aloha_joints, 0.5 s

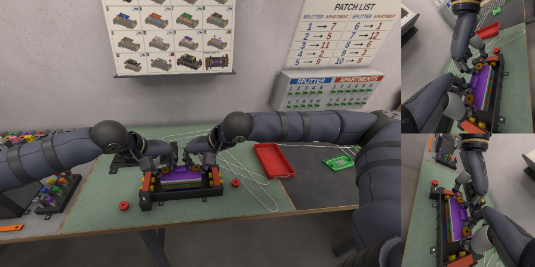R joints 91 59 -92 128 69 -58 37, 459 -140 98, 0 0 -100, 78 62 0, 28, tips 15 25 124, 24 69 126, 6 69 125, -10 41 64, -22 39 58. L joints 88 27 -88 107 77 -56 21, 486 -39 98, 0 1 -100, -47 88 1, 29, tips 15 -25 124, 24 -69 125, 6 -69 125, -10 -40 65, -21 -38 59. Torso joints 645. Base. Head -20 39. Camera 131 -30 518, 73 -27 -63, -35 -94 0
[1.544, 0.480, -1.543, 1.861, 1.336, -0.985, 0.363, 0.30, 0.015, -0.025, 0.124, 0.024, -0.069, 0.125, 0.006, -0.069, 0.125, -0.010, -0.040, 0.065, -0.021, -0.038, 0.059, 1.591, 1.033, -1.599, 2.237, 1.203, -1.012, 0.640, 0.29, 0.015, 0.025, 0.124, 0.024, 0.069, 0.126, 0.006, 0.069, 0.125, -0.010, 0.041, 0.064, -0.022, 0.039, 0.058, 0.645, 0.000, 0.000, 0.000, -0.357, 0.675]

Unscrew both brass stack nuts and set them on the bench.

[1.444, 0.346, -1.393, 1.472, 1.927, -1.268, -0.890, 0.25, 0.015, -0.030, 0.124, 0.024, -0.065, 0.125, 0.006, -0.064, 0.125, -0.010, -0.040, 0.065, -0.021, -0.038, 0.059, 1.562, 0.769, -1.565, 2.301, 0.924, -1.673, 1.704, 0.24, 0.015, 0.030, 0.124, 0.024, 0.063, 0.126, 0.006, 0.065, 0.125, -0.010, 0.041, 0.065, -0.021, 0.039, 0.060, 0.645, 0.000, 0.000, 0.000, -0.356, 0.675]
